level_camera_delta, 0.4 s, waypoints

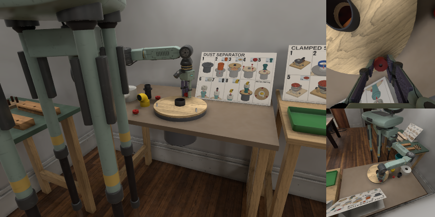R 126 386 1101, 2 100 1, -50 0 86, 31. Base. Camera 437, -2 40 92, 100 5 0

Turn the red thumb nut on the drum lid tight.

R495502495500555502511 B500500500
